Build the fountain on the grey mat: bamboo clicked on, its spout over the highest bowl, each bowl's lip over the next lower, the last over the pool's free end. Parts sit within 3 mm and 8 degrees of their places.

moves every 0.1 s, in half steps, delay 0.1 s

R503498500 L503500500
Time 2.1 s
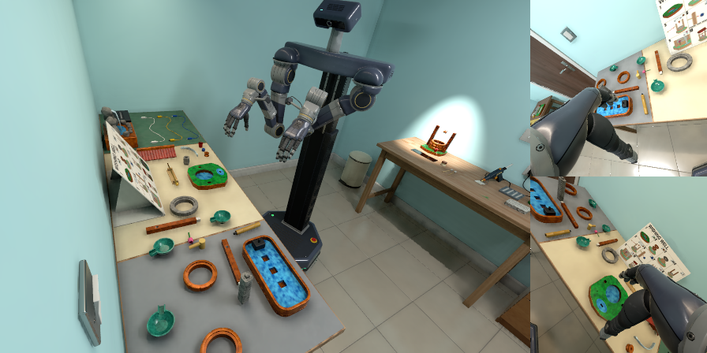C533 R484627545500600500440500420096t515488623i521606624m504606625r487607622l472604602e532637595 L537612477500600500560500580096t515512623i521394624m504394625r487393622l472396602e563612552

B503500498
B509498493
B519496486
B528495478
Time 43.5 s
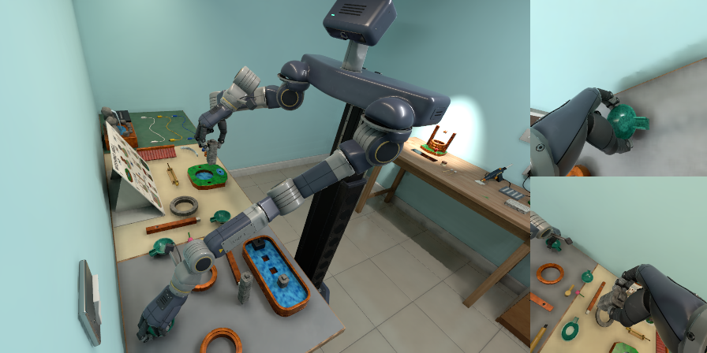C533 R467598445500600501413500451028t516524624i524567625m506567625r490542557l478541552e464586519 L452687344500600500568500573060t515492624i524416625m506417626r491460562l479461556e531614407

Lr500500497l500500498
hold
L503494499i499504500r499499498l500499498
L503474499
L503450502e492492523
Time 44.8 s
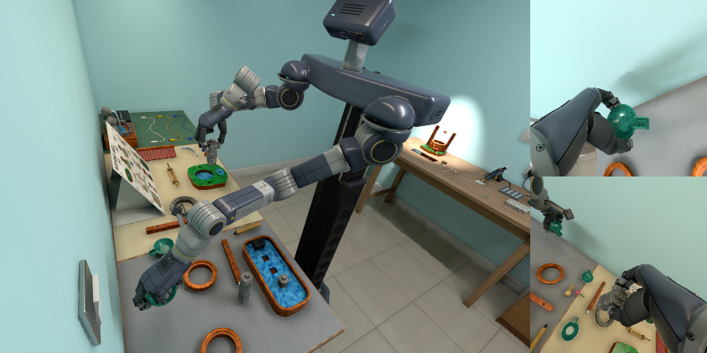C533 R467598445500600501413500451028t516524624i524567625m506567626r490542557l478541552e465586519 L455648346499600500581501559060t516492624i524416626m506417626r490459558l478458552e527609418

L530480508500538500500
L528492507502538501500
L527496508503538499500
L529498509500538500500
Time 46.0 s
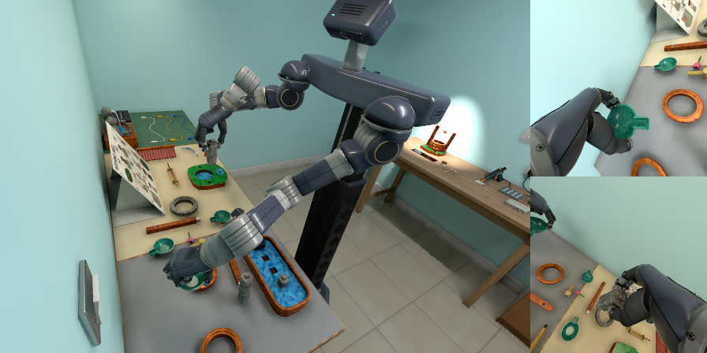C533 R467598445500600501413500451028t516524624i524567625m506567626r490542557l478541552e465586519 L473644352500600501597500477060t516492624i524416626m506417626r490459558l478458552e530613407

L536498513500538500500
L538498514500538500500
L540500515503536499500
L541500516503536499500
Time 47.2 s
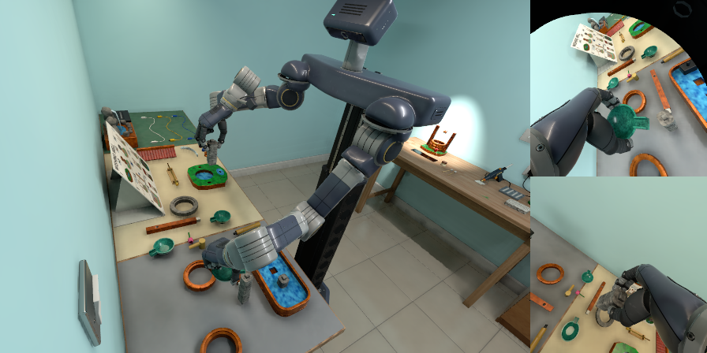C533 R467598445500600501413500451028t516524624i524567625m506567626r490542557l478541552e465586519 L492644360501600500563500423060t516492624i524416626m506417626r490459558l478458552e548624391

L516498509500512500500e532506468
L524498511500518500500e548506456
L535498515502526501500e560506446
L545500518502532501500e565502442
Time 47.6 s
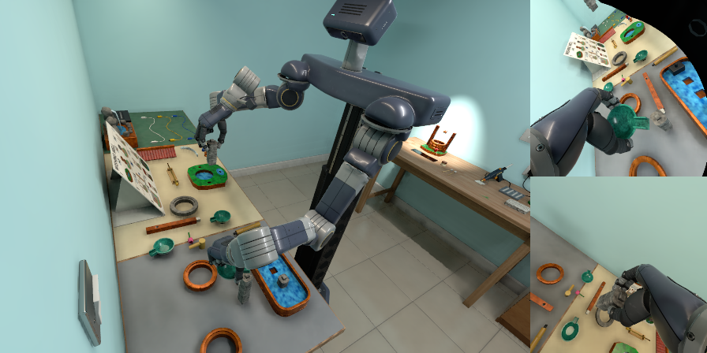C533 R467598445500600501413500451028t516524624i524567625m506567626r490542557l478541552e465586519 L496644362501600500554500416060t516492624i524416626m506417626r490459558l478458552e558626382

L550500521500536500500e567494441
L554498526501536498500e565488445
L556498527503538499500e561484449
L554500526502538501500e554480452
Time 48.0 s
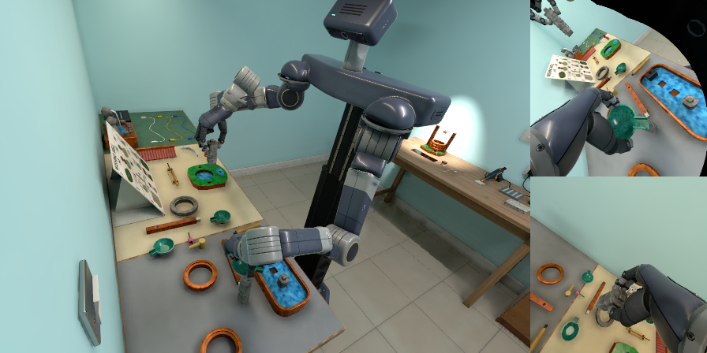C533 R467598445500600501413500451028t516524624i524567625m506567626r490542557l478541552e465586519 L507644367501600500530500405060t516492624i524416626m506417626r490459558l478458552e573624371

L554498526500538500500e550476457
L554498526500538500500e544474458
L554498526501538498500e541474463
L554498526501538498500e537472466
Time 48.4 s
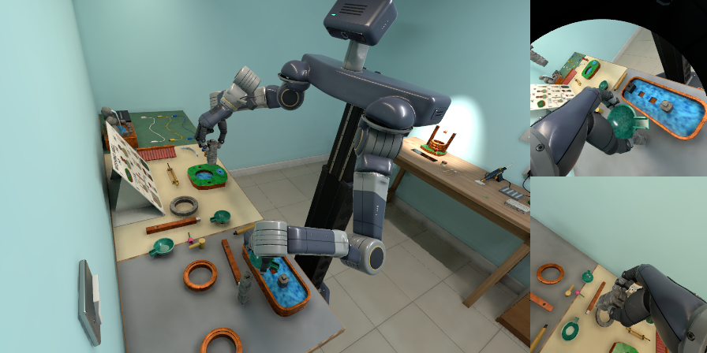C533 R467598445500600501413500451028t516524624i524567625m506567626r490542557l478541552e465586519 L518644373501600501502501400060t516492624i524416626m506417626r490459558l478458552e584619362

L554498526500538500500e534470468
L553502525500538500500e533470470
L553506525500538500500e530470471
L549520523502536501500e529468473
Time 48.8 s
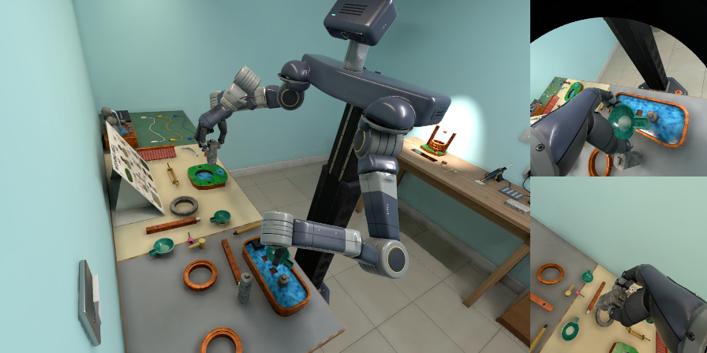C533 R467598445500600501413500451028t516524624i524567625m506567626r490542557l478541552e465586519 L530645379501600500473501404060t516492624i524416626m506417626r490459558l478458552e592613356

L542538519502530501500e525468475
L531554515500522500500e517470478
L520560509500514500500e507470479
L511562504500508500500e500472479
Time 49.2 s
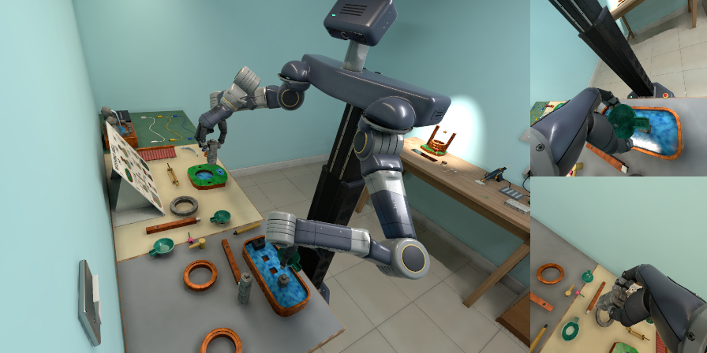C533 R467598445500600501413500451028t516524624i524567625m506567626r490542557l478541552e464586519 L538655382501600500454501411060t516492624i524416626m506417626r490459558l478458552e597607352

L507564504e496488491
L503556502
L502544501
L502526501
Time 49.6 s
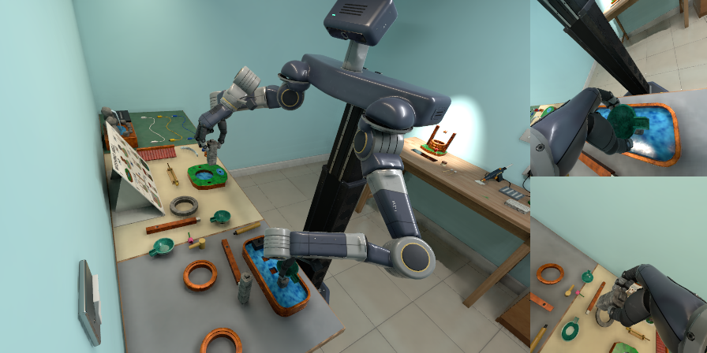C533 R467598445500600501413500451028t516524624i524567625m506567626r490542557l478541552e465586519 L539668383501600501452501412060t516492624i524416626m506417626r490459558l478458552e596607351

L501510503500500500500
hold
L502498501
hold
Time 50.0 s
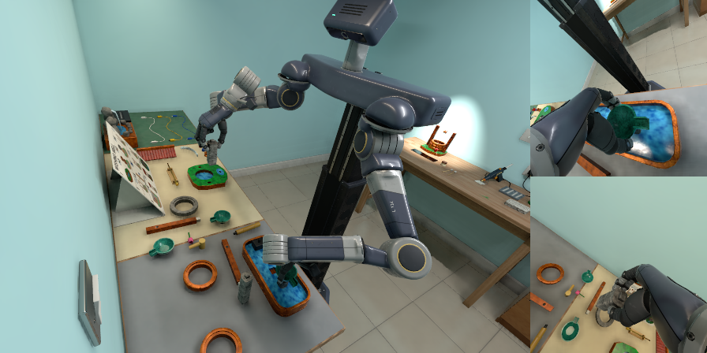C533 R467598445500600501413500451028t516524624i524567625m506567626r490542557l478541552e465586519 L539670383501600501452501412060t516492624i524416626m506417626r490459558l478458552e596607352

L503500502
L502502505
L501506507500502500500
L502506505
L502506501
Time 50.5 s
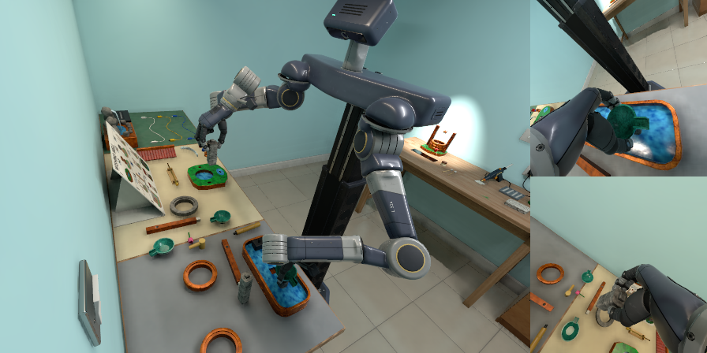C533 R467598445500600501413500451028t516524624i524567625m506567626r490542557l478541552e465586519 L539671384502600501451501413060t516492624i524416626m506417626r490459558l478458552e595608352

L502508501
L502510501
L502510501
L501506503
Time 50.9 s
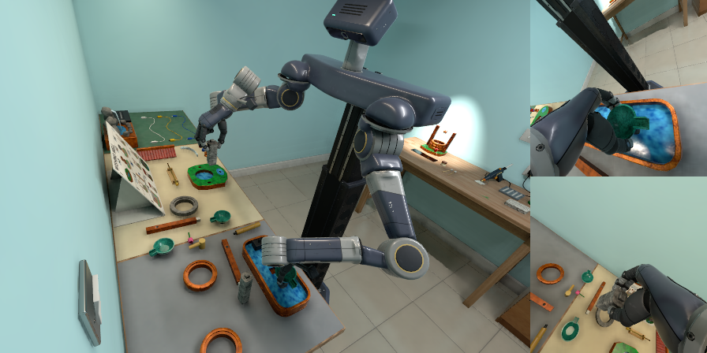C533 R467598445500600501413500451028t516524624i524567625m506567626r490542557l478541552e465586519 L539674383502600501452501413060t516492624i524416626m506417626r490459558l478458552e595608353

Rt502507499m500496499 L501502503
hold
hold
hold
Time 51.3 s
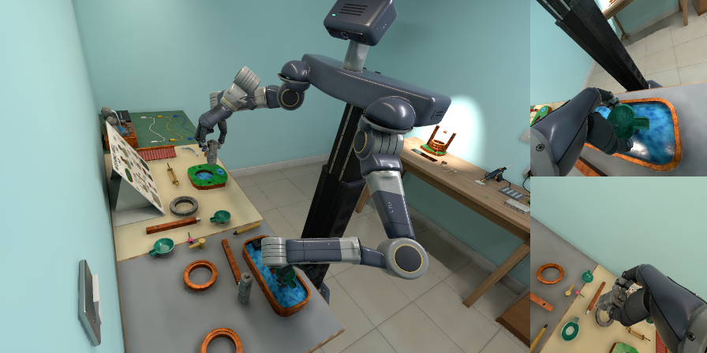C533 R467598445500600501413500451028t517524624i524567625m507567626r490542557l478541552e465586519 L539674384502600501451501413060t516492624i524416626m506417626r490459558l478458552e595609353

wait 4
Lt500496500i500502500m500502500
Rt499507499 Lt499500500i500501500m500501500
L501500503t500502500i500498500m500498500
Lt500503500i500497500m500497500
Lt500503500i500496500m500496500
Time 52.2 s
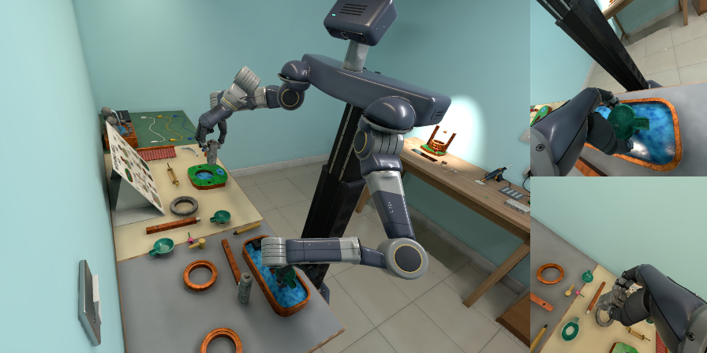C533 R467598445500600501413500451028t516524625i524567625m507567626r490542557l478541552e465586519 L539674384502600501452501413064t515494624i524415626m506415626r490459558l478458552e595609353

Lt500507500i500492500m500491500r500500502l500500501
Li500493500m500492500r500502503l501502503
Li500495500r500503504l500501503
Lt500501500r500502503l501502503
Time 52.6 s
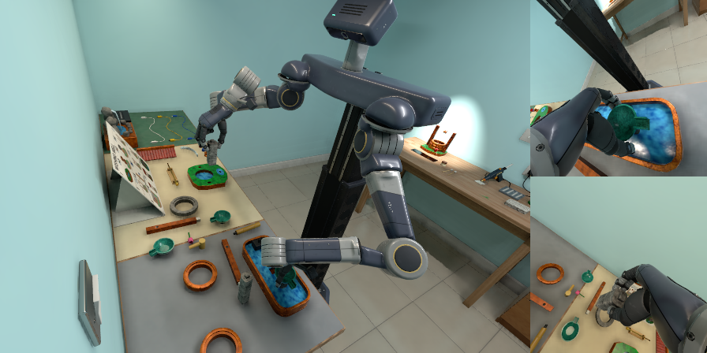C533 R467598445500600501413500451028t516524625i524567625m507567626r490542557l478541552e465586519 L539674384502600501451501413079t515501624i524406626m507406626r490461561l478460555e595609353

Lr500500502l501502503
Lr500500502l501501503
Ll500500502
Lr500500502
Lr500499501l500500501
Lr500499501
L502486501r500499501
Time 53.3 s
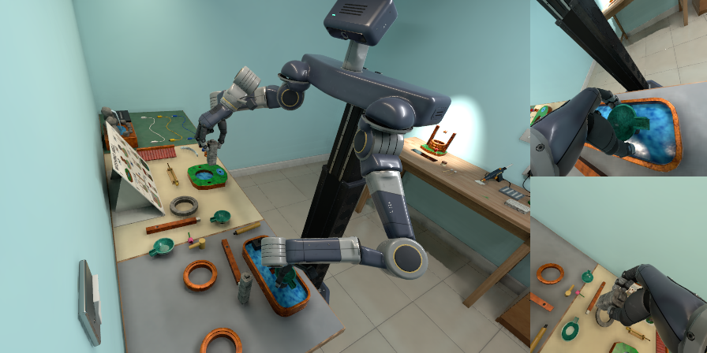C533 R467598445500600501413500451028t516524625i524567625m507567626r490542557l478541552e465586519 L539674384502600501451501413080t515501624i524406626m507406626r490461565l479461559e595609353

L502464501
L502446501
L502434501e501478482
L502436501e498476483
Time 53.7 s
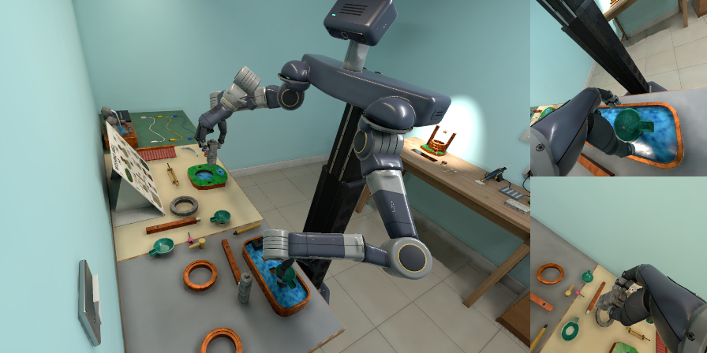C533 R467598445500600501413500451028t516524625i524567625m507567626r490542557l478541552e464586519 L539664384501600501452501413080t515501624i524406626m507406626r490460566l479461559e596605350

L502452501e497478485
L502472501e494478485
L502488501
L502496501
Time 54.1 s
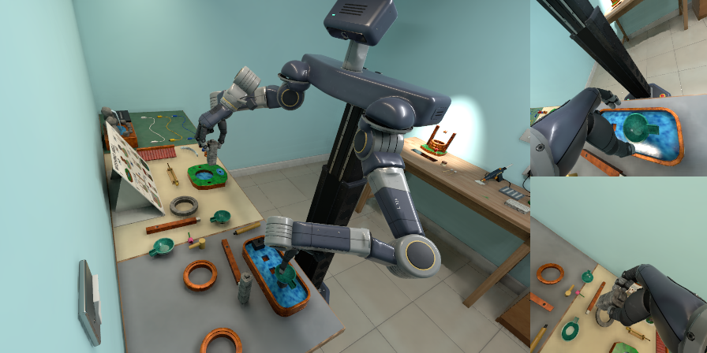C533 R467598445500600501413500451028t516524625i524567625m507567626r490542557l478541552e465586519 L539657384502600501451501413080t515501624i524406626m507406626r490460566l479461559e596601348

hold
hold
B499502500
B495508500
B488516500
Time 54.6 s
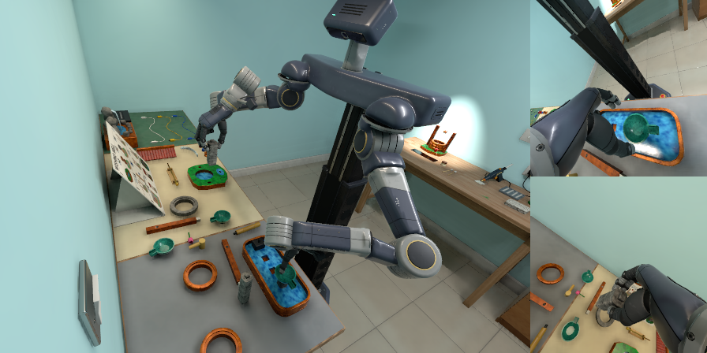C533 R468598444500600501413500451028t516524625i524567625m507567626r490542557l478541552e466586519 L540656383502600501451501413080t515501624i524406626m507406626r490460566l479461559e597601347

B482525500
B477533500
B472540500
B468546499
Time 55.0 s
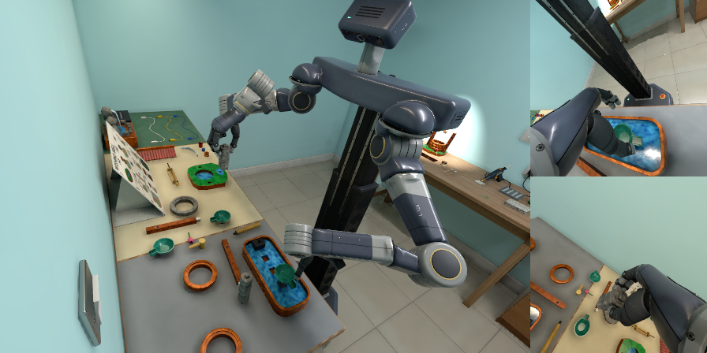C533 R484598437500600501413500451028t516524625i524567625m507567626r490542557l478541552e481586511 L555656376502600501451501413080t515501624i524406626m507406626r490460566l479461559e613601340

B465550499
Rt500507498i499498500 B463552499
B462554500
B462555500
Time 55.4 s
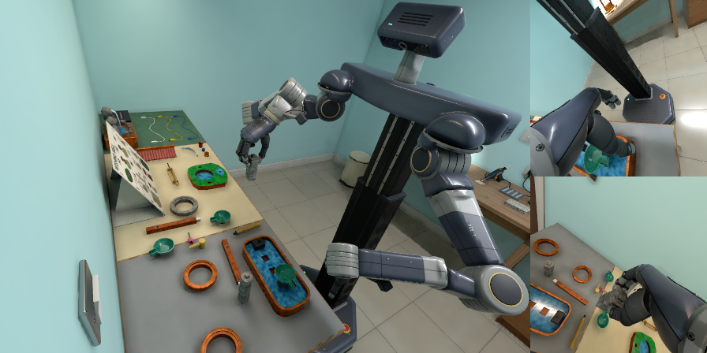C533 R509598425500600501412500452028t516525624i524568626m507567626r490542557l478541552e506586500 L580656364502600501451501413080t515501624i524406626m507406626r490460566l479461559e637601328

B462554500
B464551499
B467547499
B471541500
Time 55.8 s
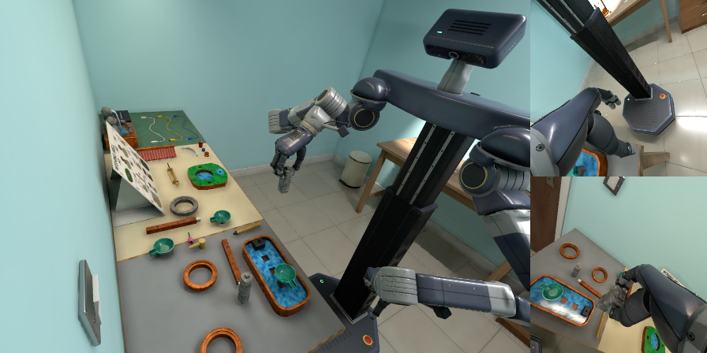C533 R534598413499600501412500452028t516525624i524568626m507567626r490542557l478541552e531586488 L605657352501600501451501413080t515501624i524406626m507406626r490460566l479461559e661601316

B475535500
B480528500
B486520500
B492511500
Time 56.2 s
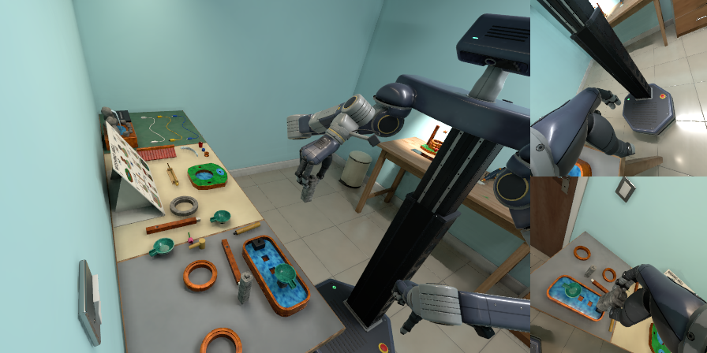C533 R548598406499600501412500452028t516525624i524568626m507567626r490542557l478541552e545586482 L619657345501600501451501413080t515501624i524406626m507406626r490460566l479461559e675601309

hold
hold
hold
hold
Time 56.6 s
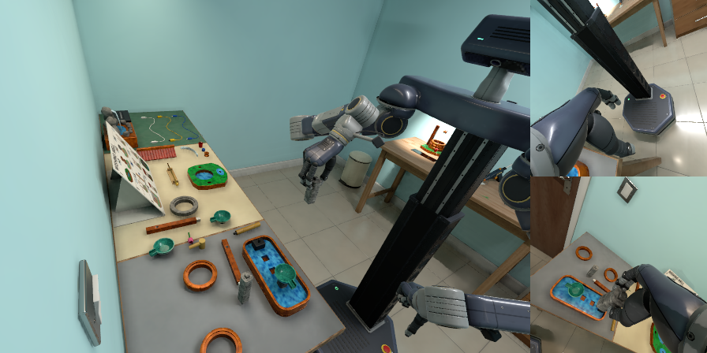C533 R548598407500600501412500452028t516525624i524568626m507567626r490542557l478541552e546586481 L619657345502600501451501413080t515501624i524406626m507406626r490460566l479461559e676601309

hold
R502518497e504502514
R490544492e511514522
R481570489e520532522
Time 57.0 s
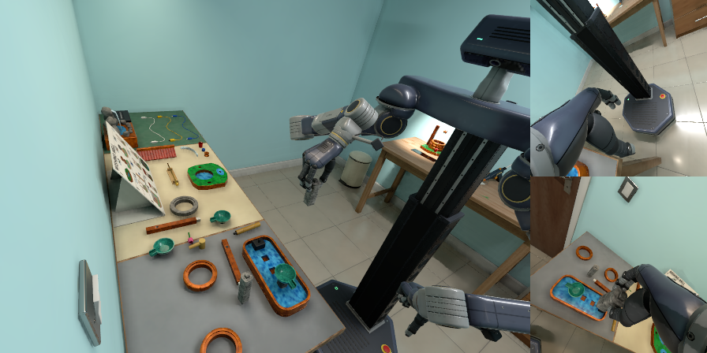C533 R547603405499600501412500452028t516525624i524568626m507567626r490542557l478541552e547588483 L620657345501600501451501413080t515501624i524406626m507406626r490460566l479461559e677602309

R476588486501500498500e527544517
R475598484e530548519
R477602483e530542517
R477602483501500503500
